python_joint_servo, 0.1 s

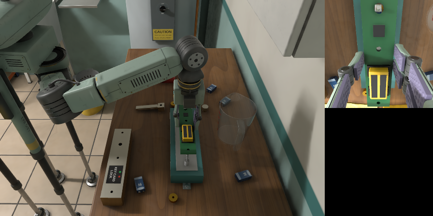R joints 63 112 -77 78 -70 106 -75, 741 -192 134, 1 0 -100, 100 9 1, 45. Torso joints 611. Base. Camera 730 -742 702, -9 73 -68, 99 10 -2
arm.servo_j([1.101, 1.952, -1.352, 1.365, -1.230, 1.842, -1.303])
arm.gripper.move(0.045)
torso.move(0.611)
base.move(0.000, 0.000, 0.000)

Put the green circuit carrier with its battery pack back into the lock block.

arm.servo_j([1.105, 1.944, -1.357, 1.377, -1.235, 1.833, -1.298])
arm.gripper.move(0.036)
